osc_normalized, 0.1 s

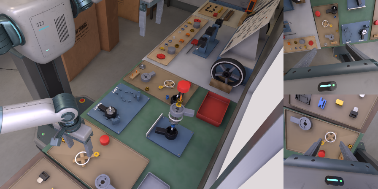R 545 -305 879, 0 0 -100, -99 -16 0, 79. L 498 255 1134, 0 0 -100, 0 -100 0, 128. Base. Camera 941 -518 1642, -35 58 -74, 83 55 4

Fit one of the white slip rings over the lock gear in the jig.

[0.000, -0.002, -0.042, 0.000, 0.000, 0.000, -0.23, 0.000, 0.000, 0.000, 0.000, 0.000, 0.000, -1.00, 0.000, 0.000, 0.000]
